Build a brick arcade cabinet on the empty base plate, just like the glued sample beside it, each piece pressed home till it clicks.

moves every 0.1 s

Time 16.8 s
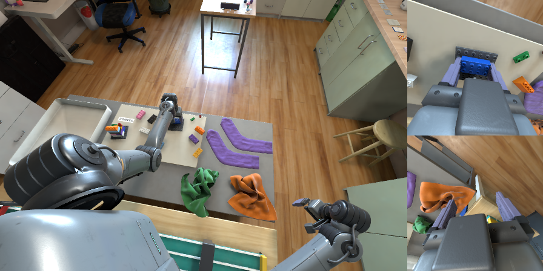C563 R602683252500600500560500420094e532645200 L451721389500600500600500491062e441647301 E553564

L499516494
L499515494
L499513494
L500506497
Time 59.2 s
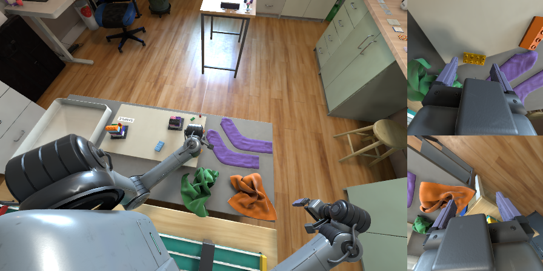C563 R602683251500600500560500420094e532645200 L486714336500600500564500577077e432653269 E553564

L503515497
L501510500
L500506500
L500504500
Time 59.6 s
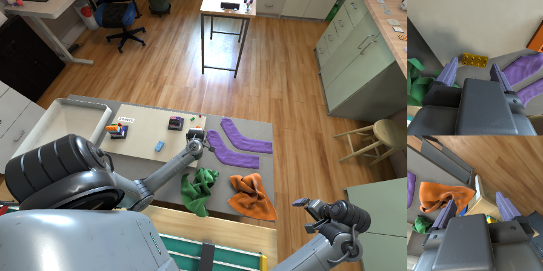C563 R602683251500600500560500420094e532645200 L487719335500600500562500578077e435653266 E553564

hold
hold
hold
L499507500
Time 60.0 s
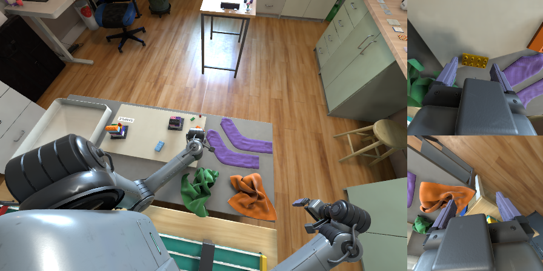C563 R602683251500600500560500420094e532645200 L487720335500600500563500578077e436653266 E553564

L499513500
L500511499
L501507500
L500504501
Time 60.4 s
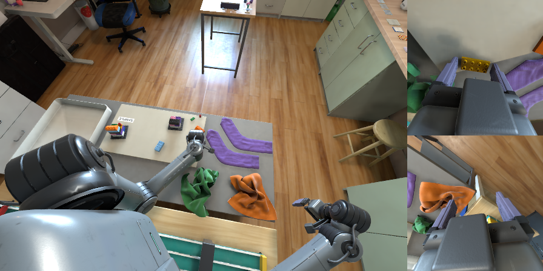C563 R602683251500600500560500420094e532645200 L487725335500600500563500578077e439653264 E553564

hold
hold
L500500500500500500472
hold
hold
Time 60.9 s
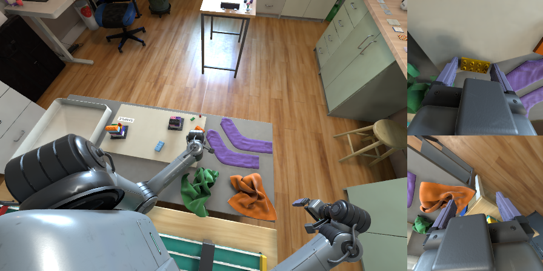C563 R602683251500600500560500420094e532645200 L487725335500600500563500578074e439653264 E553564

hold
hold
hold
L500498501500501500500
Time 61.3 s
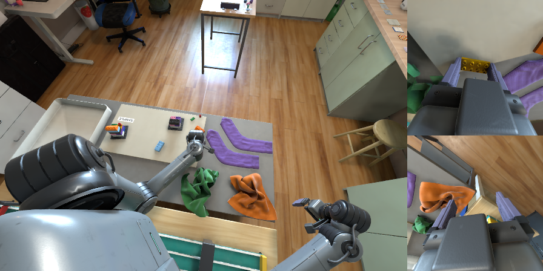C563 R602683251500600500560500420094e532645200 L487725335500600500563500578062e439653264 E553564

L497488504500504500500
L493478510500508500500
L487474520500513500500
L482476527500516500500
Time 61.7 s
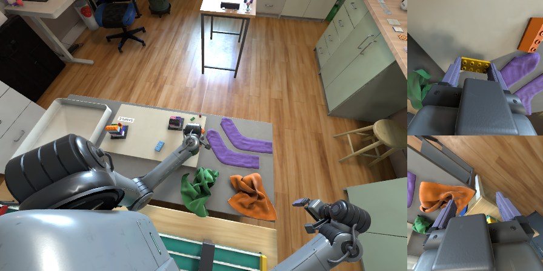C563 R602683251500600500560500420094e532645200 L483715341500600500574500567062e434653268 E553564

L479480532499517500500
L478484533499518500500
L478486534500518500500
L477488535501518500500
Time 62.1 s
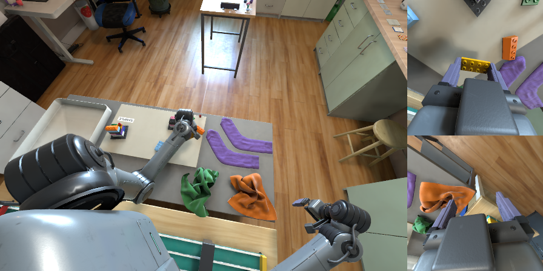C563 R602683251500600500560500420094e532645200 L473708356500600500590500544062e435653275 E553564

L477490536501518500500
L476492536500518500500
L476493536500518500500
L476494536500518500500
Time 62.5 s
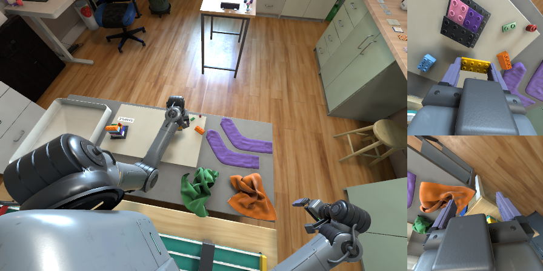C563 R602683251500600500560500420094e532645200 L462705372500600500598500517062e438652284 E553564

L476496536500518500500
L477499535501518500500
L478503533501514501500
L481508529500509501500
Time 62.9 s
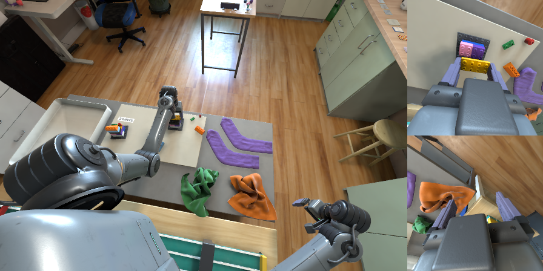C563 R602683251500600500560500420094e532645200 L454705386500600500600500495062e440649296 E553564

L489513517500505500500
L497515505
L500512499
L500507499
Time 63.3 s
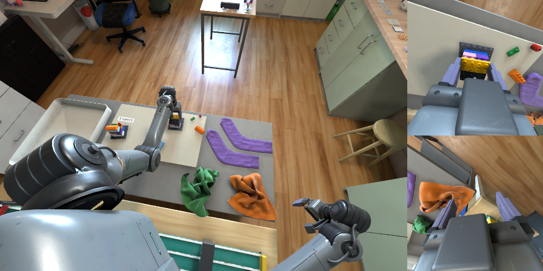C563 R602683251500600500560500420094e532645200 L451711390500600500600500491062e440647301 E553564

L500503501
L500503500
hold
hold
hold
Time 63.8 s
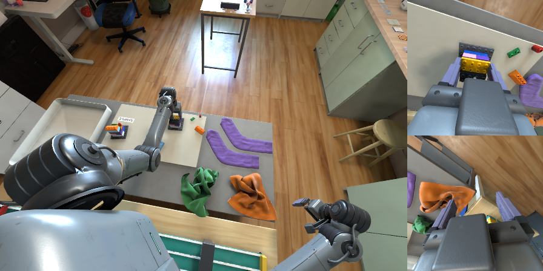C563 R602683251500600500560500420094e532645200 L451712390500600500600500491062e440647301 E553564

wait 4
L500501499
hold
L500502499
L500503499
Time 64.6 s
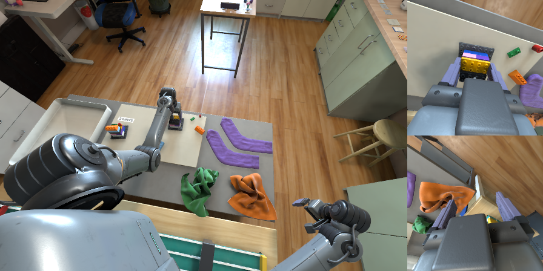C563 R602683251500600500560500420094e532645200 L451712390500600500600500491062e440647301 E553564

L500507498
L499510497
L499513495
L499515494
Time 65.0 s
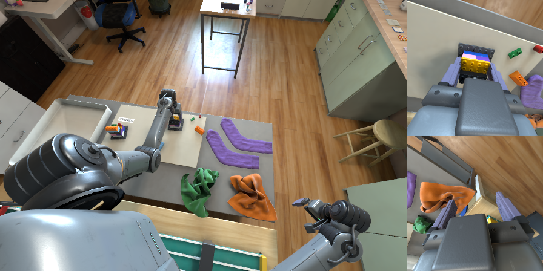C563 R602683252500600500560500420094e532645200 L451714390500600500600500491062e440648300 E553564

L499514494
L499513495
L500506497
L500498499
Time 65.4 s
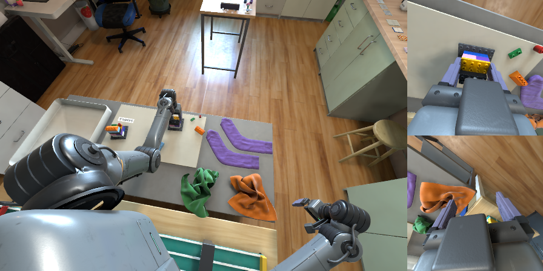C563 R602683251500600500560500420094e532645199 L451714390500600500600500491062e440648300 E553564

L500496500
hold
hold
hold
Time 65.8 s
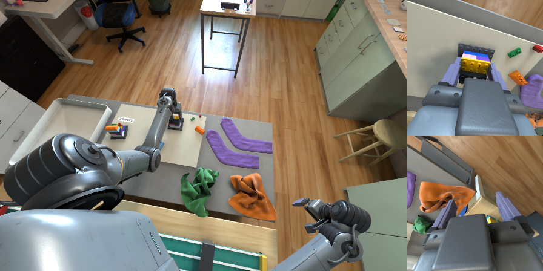C563 R602682251500600500560500420094e532645200 L451713390500600500600500491062e440647300 E553564

hold
L500502500
L500504500500500500512
L500503500
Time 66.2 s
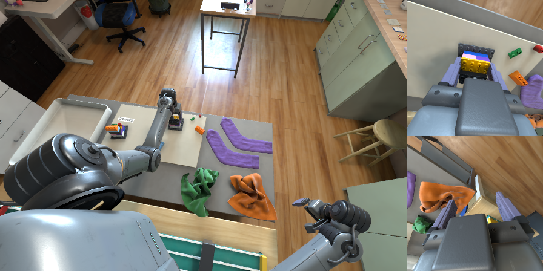C563 R602683251500600500560500420094e532645200 L451713390500600500600500491062e440647300 E553564

hold
hold
L500498500
L502487501500502500500
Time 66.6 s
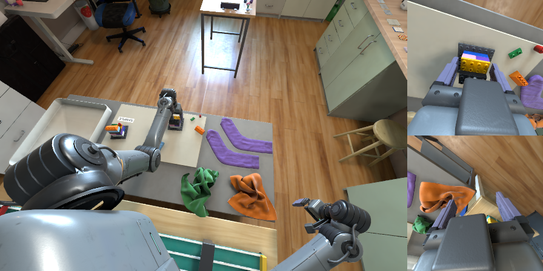C563 R602683251500600500560500420094e532645200 L451713390500600500600500491074e440647301 E553564

L505476501500506500500
L513475502500512500500
L521480503500517500500
L527486505500519500500
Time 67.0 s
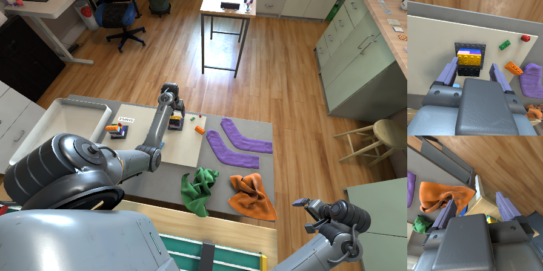C563 R602683251500600500560500420094e532645200 L456704390500600500597500474074e441647301 E553564

L530493506500519500500
L530500506500519500500
L529507505500519500460
L526515504500519500460
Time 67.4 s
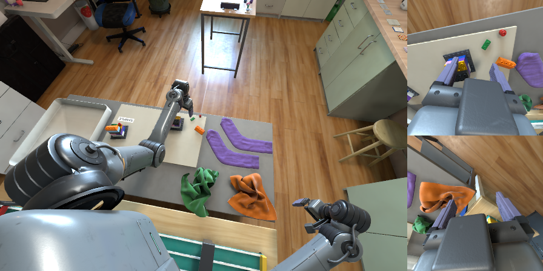C563 R602683251500600500560500420094e532645200 L469703393499600500585500447074e445645306 E553564

L522520504500518499460
L516524503500517499500
L510525502500516500461
L505520500500510500500
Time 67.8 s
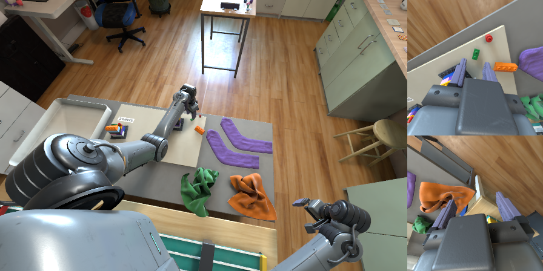C563 R602683251500600500560500420094e532645200 L477714394500600500567500426034e447642311 E553564

L502514500
L500509500
L500505500
hold
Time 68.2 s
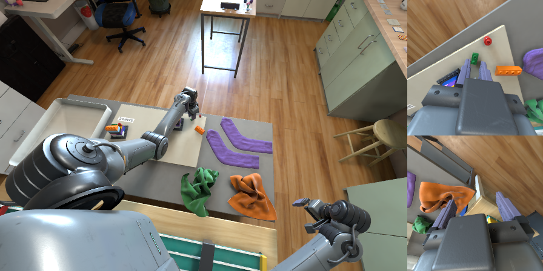C563 R602683251500600500560500420094e532645200 L477718394500600500565500424023e447641312 E553564

hold
hold
L500507501500499500500
L500513502500498500500
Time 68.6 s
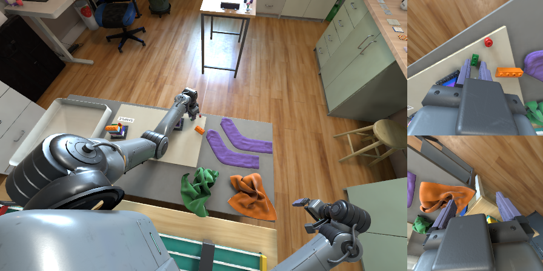C563 R602683251500600500560500420094e532645200 L477720395500600500566500425023e447641313 E553564

L500512502
L500508501
L500504500
hold
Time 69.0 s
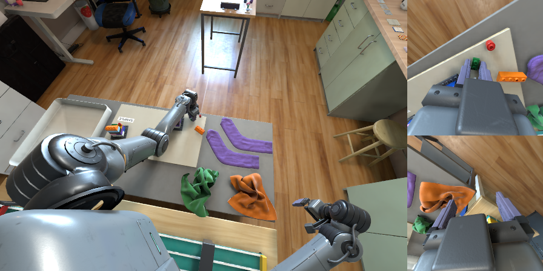C563 R602683251500600500560500420094e532645200 L477723395500600500567500425023e448639315 E553564

hold
L500500500500499500477
hold
hold
hold
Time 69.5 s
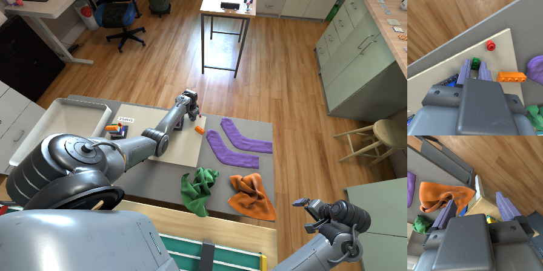C563 R602683251500600500560500420094e532645200 L477723395500600500567500426023e448639315 E553564

hold
hold
hold
hold
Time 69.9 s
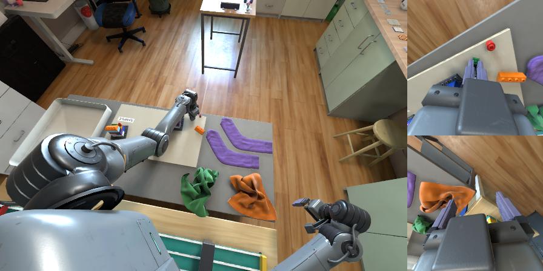C563 R602683251500600500560500420094e532645200 L477723395500600500567500426008e448639315 E553564

L499494500500503500500
L498482500500508500500
L495475500500513500500
L491473499500516500500
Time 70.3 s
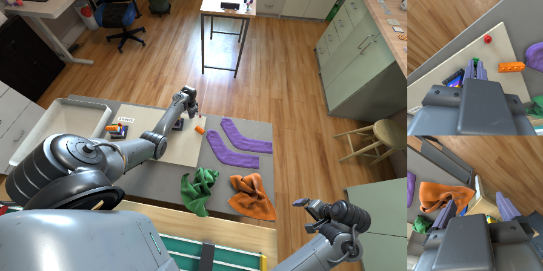C563 R602683251500600500560500420094e532645200 L476715395500600500556500417008e446641312 E553564

L486475498500518500500
L481478498500518500500
L477482498499518500500
L474486498499518500500
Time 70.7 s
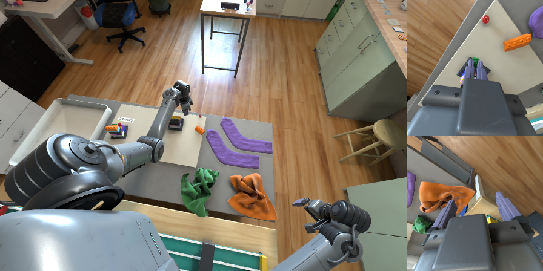C563 R602683251500600500560500420094e532645200 L467706394500600500530500405008e443643309 E553564

L472490498500518500500
L471495497500518500500
L470500497500518500500
L471504497500518500500
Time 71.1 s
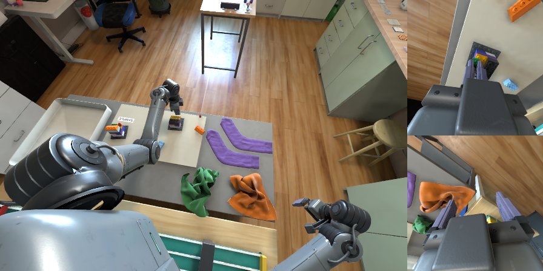C563 R602683251500600500560500420094e532645200 L454704393500600500503500400008e440645307 E553564

L475507497500514501500
L483508498500508501500
L490508500500504500500
L495506500
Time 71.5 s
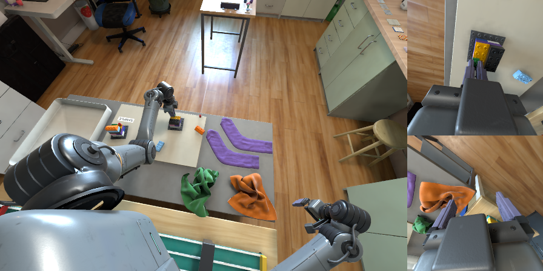C563 R602683251500600500560500420094e532645200 L447707392500600500491500400008e435645307 E553564

L498504500
L500503500
L501502500
hold
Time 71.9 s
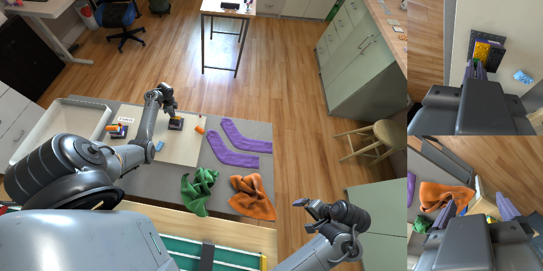C563 R602683251500600500560500420094e532645200 L447709392500600500491500400008e435645307 E553564

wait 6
L500501500
L499502499
L499502499
L500503499
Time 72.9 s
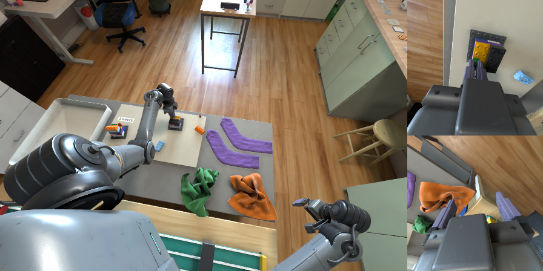C563 R602683251500600500560500420094e532645200 L447709392500600500491500400008e434645306 E553564

L500506499
L499508497
L499510497
L499511496
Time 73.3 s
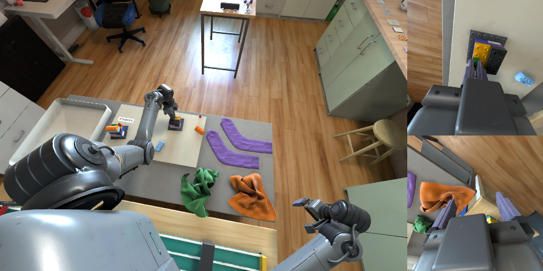C563 R602683252500600500560500420094e532645200 L447711392500600500491500400008e434645306 E553564

L499512496
L499511496
L500504498
L500498500
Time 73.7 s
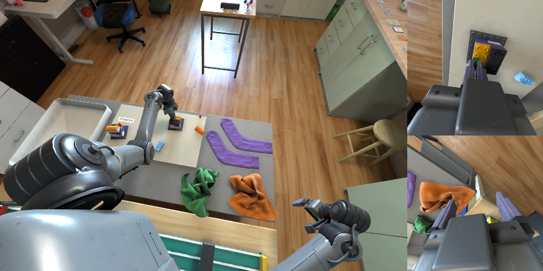C563 R602683251500600500560500420094e532645200 L447710392500600500491500400008e434645306 E553564

L500497501
hold
L500498501
hold
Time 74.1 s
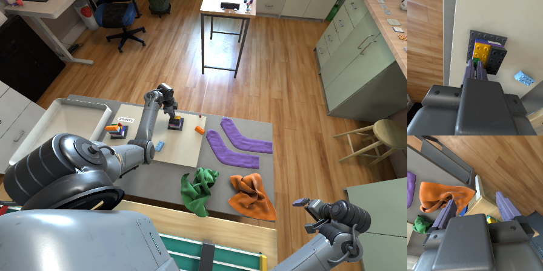C563 R602682251500600500560500420094e532645200 L447710392500600500491500400008e434645307 E553564

hold
hold
L500502500
L500504500500500500510
hold
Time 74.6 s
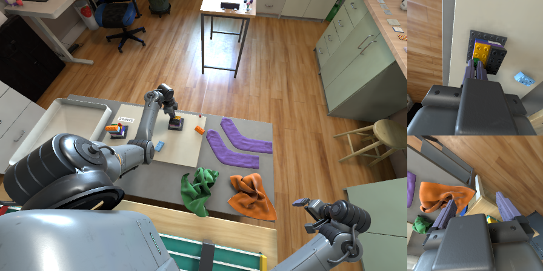C563 R602683251500600500560500420094e532645200 L447710392500600500491500400008e434645307 E553564

hold
hold
L501499500
L508490501500495500500
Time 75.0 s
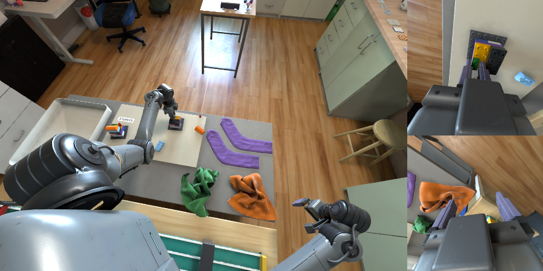C563 R602683251500600500560500420094e532645200 L447710392500600500491500400018e434645307 E553564

L517481503500490500500
L527484505500486500500
L534492506500482500511
L536498506500481500500
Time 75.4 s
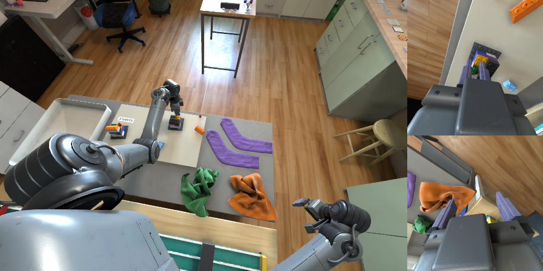C563 R602683251500600500560500420094e532645200 L458704394500600500512500401018e440644308 E553564

L536502506500481500500
L536505506500481500500
L536507506500481500500
L535509506500481500500
